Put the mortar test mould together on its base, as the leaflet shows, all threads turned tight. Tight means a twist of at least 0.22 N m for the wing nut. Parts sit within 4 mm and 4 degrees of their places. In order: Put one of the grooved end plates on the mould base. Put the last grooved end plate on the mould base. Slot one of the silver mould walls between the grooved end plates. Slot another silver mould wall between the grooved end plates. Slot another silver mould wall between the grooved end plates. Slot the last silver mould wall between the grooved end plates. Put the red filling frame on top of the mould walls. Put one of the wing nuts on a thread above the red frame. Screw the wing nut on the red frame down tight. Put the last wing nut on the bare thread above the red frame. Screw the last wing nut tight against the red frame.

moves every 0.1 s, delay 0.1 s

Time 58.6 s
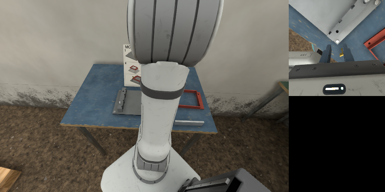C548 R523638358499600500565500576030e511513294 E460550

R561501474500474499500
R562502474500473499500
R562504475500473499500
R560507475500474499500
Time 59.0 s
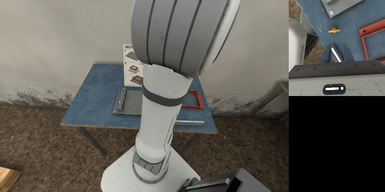C548 R548639347499600501532499595030e515513293 E460550

R550513479499479499500
R538517484499485499500
R521513492500492499500
R508506497500497499500
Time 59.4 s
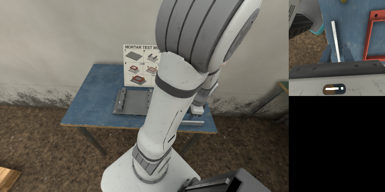C549 R567644339499600500505500600030e523514298 E460550

R501501499
hold
hold
hold
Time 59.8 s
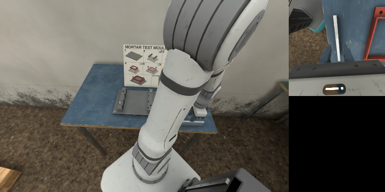C548 R568644338500600500505500600030e524514298 E460550

R500500501
hold
hold
hold
R509512500
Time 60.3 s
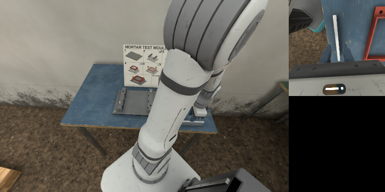C548 R568644339500600500505500600030e524514299 E460550

R517525500
R515535501
R506536501500499500500
R499527499
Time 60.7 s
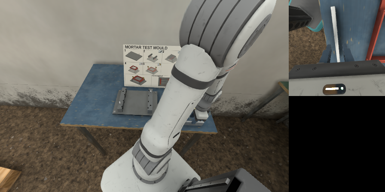C548 R572655339500600500505500600030e536519308 E460550

R500516499500500499470
R500506500
R499502500500500500500
hold
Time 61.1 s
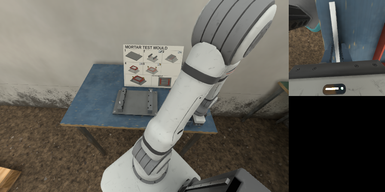C548 R572661339500600500504500600014e539520311 E460550

hold
hold
hold
hold
R499482500
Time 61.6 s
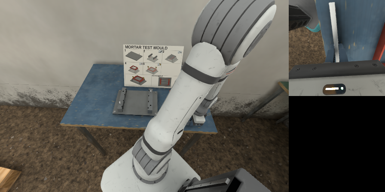C548 R572661339500600500504500600010e539520311 E460550

R496464501
R484452505
R471451509
R458461513
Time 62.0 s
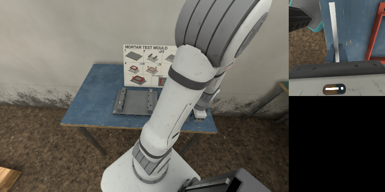C548 R566645341500600500504500600010e524514299 E460550

R448473515500501500500
R442484516
R441488517
R440491516
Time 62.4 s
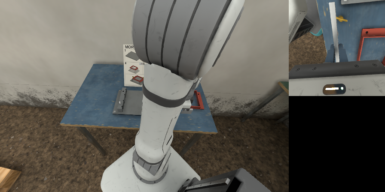C548 R544637347501600500505500600010e512512290 E460550

R440491517
R439491517
R440491518
R440492517500501501500
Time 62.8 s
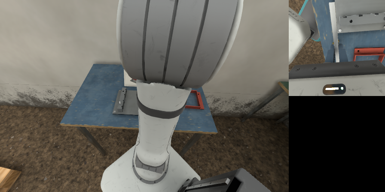C548 R519634354501600500505500600010e509512286 E460550

R440494518
R441502517
R445512516
R461526511
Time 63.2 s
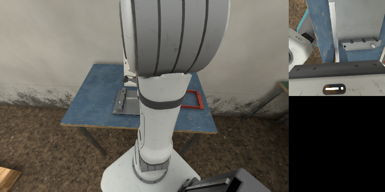C548 R496635361501600500506500600010e507513294 E460550

R479534506
R493528501
R498516500
R500506500
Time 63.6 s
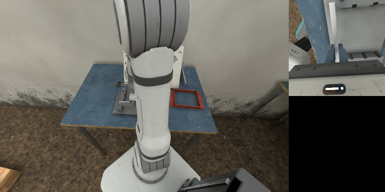C549 R490646362500600500506500600010e504515306 E460550

hold
hold
hold
R500501500
R501504500
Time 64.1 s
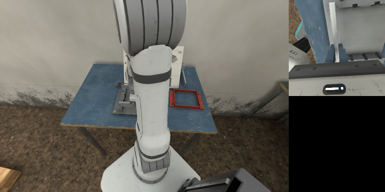C548 R490647362500600500506500600010e504515307 E460550

R501507500
R501508500
R500512500
R500516499
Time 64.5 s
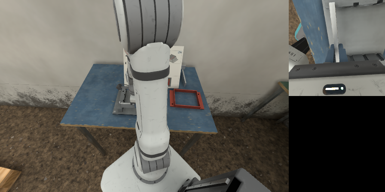C548 R491650363500600500506500600010e503516311 E460550

R500517499
R500513500
R500509500
R500506500
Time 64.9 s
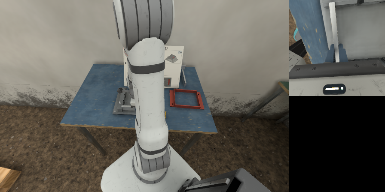C548 R491658362500600500506500600010e501518318 E460550

R500502500
hold
hold
R500502500500500500514
hold
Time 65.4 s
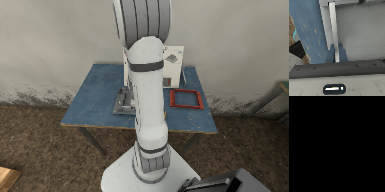C548 R491658363500600500506500600010e501518319 E460550

hold
hold
hold
R500499499
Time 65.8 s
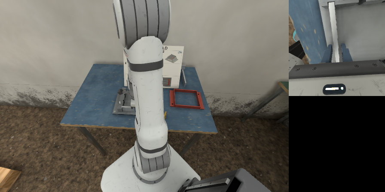C548 R491659363500600500506500600024e501519319 E460550

hold
hold
hold
R501483501
R505468503500502500500
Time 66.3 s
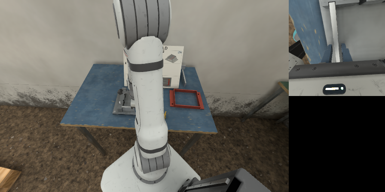C549 R491655362500600500506500600024e502518316 E460550

R521466512500508502500
R538478522500515504514
R549489529499520504500
R552494529499521504500
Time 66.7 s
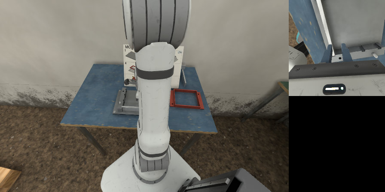C549 R504646370495600500524501597033e508516311 E460550

R554496528499521504500
R555498528499521504500
R555499526498521504500
R555500525498521504500
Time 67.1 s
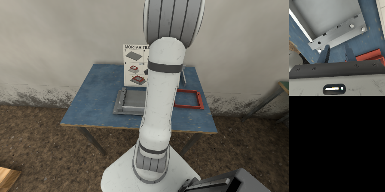C548 R526645381489599500552505586038e518519319 E460550

R556500524498520504500
R557500522498520504500
R557499520497521504500
R557499519497521504500
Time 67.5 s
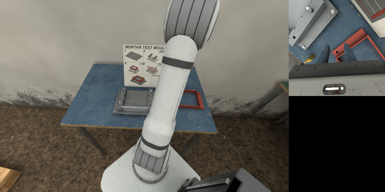C548 R550645390482598501573512567038e530524328 E460550

R557499521496520504500
R556500523496520504500
R552500530496520504500
R546500536496520505500
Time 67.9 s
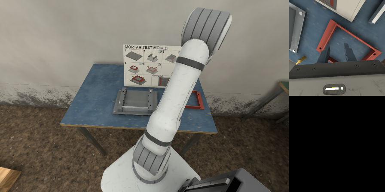C548 R573644399476597501588521542038e544533336 E460550

R535500546495520505500
R524500554495520504500
R512500560495520504500
R505500560495519504500
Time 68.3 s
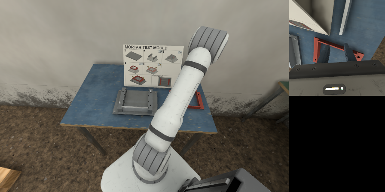C548 R584644420470595502595530514038e553550350 E460550

R500501553495516504500
R496500543496513503500
R496499524498508502500
R498499509
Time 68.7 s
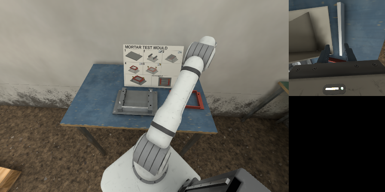C549 R583644437466594502594534494038e556565360 E460550

hold
hold
R500516501
R500531501
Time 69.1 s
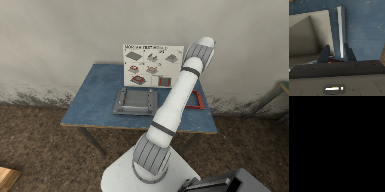C548 R583646438466594502594534494038e556566361 E460550

R500538500
R500532500
R500523499
R500514500500500500462
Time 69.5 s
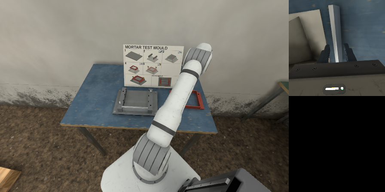C548 R583660438466594502594535494038e557572363 E460550

R500506500
hold
hold
hold
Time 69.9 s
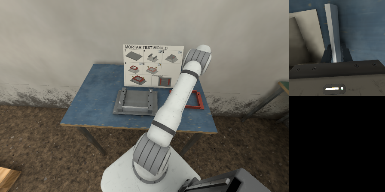C548 R583661438466594502594535494016e557572363 E460550

hold
hold
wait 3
R501482498
R502464492
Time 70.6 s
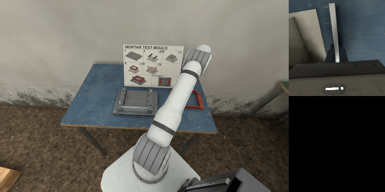C548 R583661438466594502594534494010e557571363 E460550

R506452478
R508453462501500500500
R507461450501499500500
R503469443501497499500
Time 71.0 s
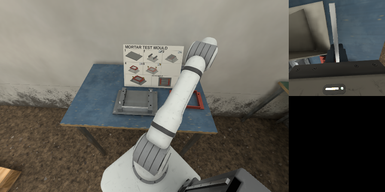C549 R585644427466594503594534494010e555554351 E460550

R494477440503490497500
R485481442506482496500
R469484450507476495500
R456488461507475494500
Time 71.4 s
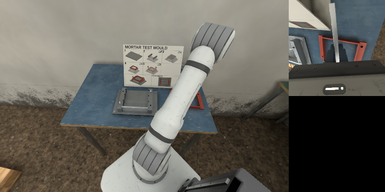C548 R582635404470595503595530512010e547534335 E460550

R444492473506475494500
R440495480506475494500
R439497486505474494500
R439499488505474494500
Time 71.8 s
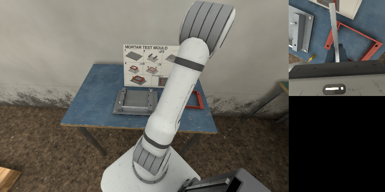C548 R559633393478598502586519547010e531523325 E460550

R438501489505475495500
R438502488504475495500
R439504487503474495500
R440505486503474495500
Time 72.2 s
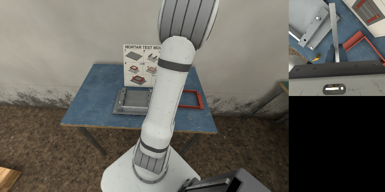C548 R534634388486599501564508576010e518518318 E460550

R441506484503475495500
R441507481502475495500
R442508479501475495500
R444510479501475495500
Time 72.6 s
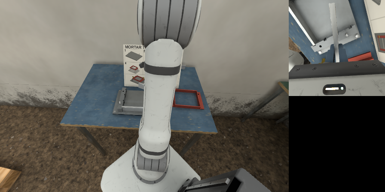C548 R509638382495600500533501594010e509516313 E460550

R455513482501479496500
R467517487500485498500
R483515494499493499500
R494510498
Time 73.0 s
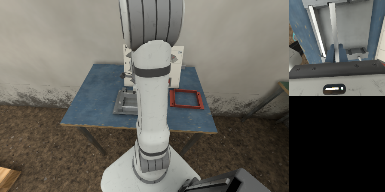C548 R492644375500600500507500600010e503517314 E460550

R500504500500500500500
R501501500
hold
R500499500
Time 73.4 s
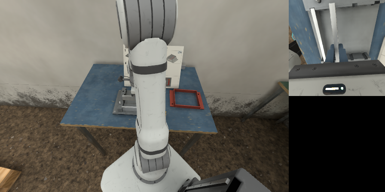C548 R492647375500600500506500600010e503517316 E460550

R500498500500500501500
hold
R500498500
R500499500
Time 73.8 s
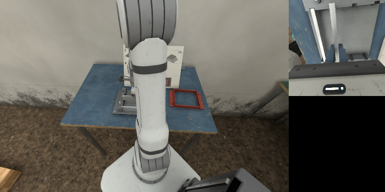C548 R492647375500600500507500600010e503517316 E460550

R499501500
R499504500
R500506499
R500508499
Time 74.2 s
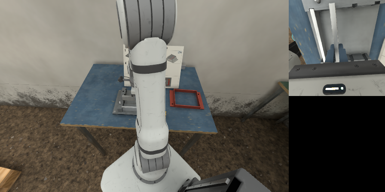C548 R491648375500600500507500600010e503518318 E460550

R500513500
R500517500
R500517500
R500513499
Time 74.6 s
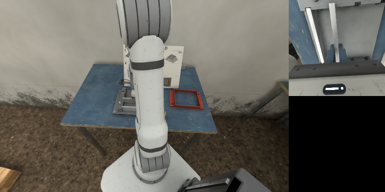C549 R491655375500600500506500600010e502520323 E460550

R500509499
R500505500
R501502500
hold
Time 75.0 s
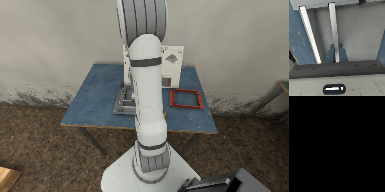C548 R491659375500600500506500600010e501521326 E460550

R500500500
hold
R500502500500500500514
hold
hold
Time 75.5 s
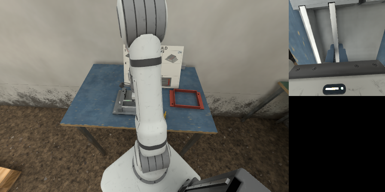C548 R491659375500600500506500600011e501521327 E460550

hold
hold
R500499500
hold
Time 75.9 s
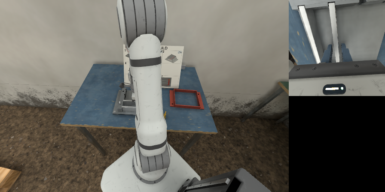C548 R491659375500600500506500600024e501522327 E460550

hold
R501482500
R506466501
R523462506
R542469511501500501516
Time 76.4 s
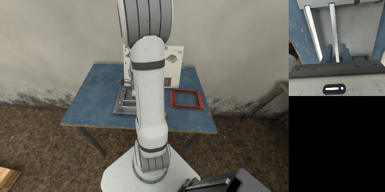C548 R495648376500600501506499600024e504518318 E460550

R553476517503500502500
R555479518505500503500
R556482519505500503500
R557484522506500503500
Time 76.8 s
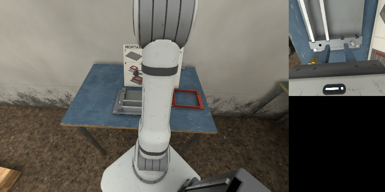C548 R517639383496600506506494600040e512516313 E460550

R557487523506500503500
R556488524507501503500
R555491526507501504500
R555492528506500504500
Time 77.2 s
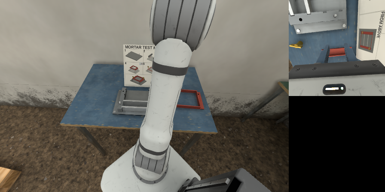C548 R540634393490598515508485599040e521518316 E460550

R554495531506500503500
R553498534506500503500
R550502537507500504500
R548504540507500504500
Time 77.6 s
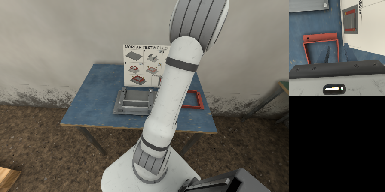C548 R562633406484596523508478597040e533524326 E460550

R545506543506501504500
R540508547506501503500
R534511551507500504500
R528513554507500504500
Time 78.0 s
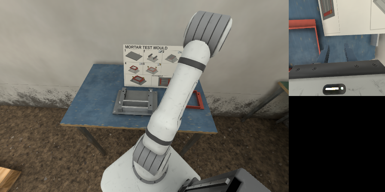C548 R579636425479593531510470595040e546536339 E460550

R520513558507501504500
R511512561506501504500
R500510563506500504500
R491508564506500504500
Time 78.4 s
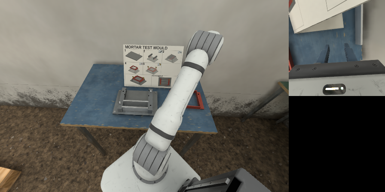C548 R585641449474588539512463592040e553554354 E460550

R484506562505500502500
R479505559503501501500
R477503551
R479502540
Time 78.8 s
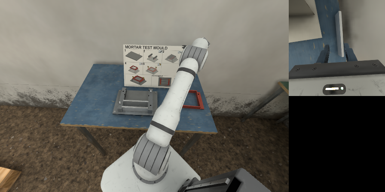C549 R578643472472586542514460591040e552574367 E460550

R487500522501500500500
R494500508
hold
hold
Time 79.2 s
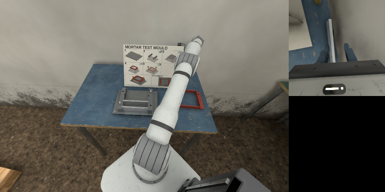C548 R575643478472586543514459590040e551579370 E460550

R499516501
R499531501
R499539501
R499532501
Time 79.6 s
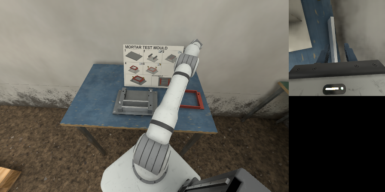C549 R575653478472586543514459590040e551583371 E460550

R500522500
R500514500500500500460
hold
hold
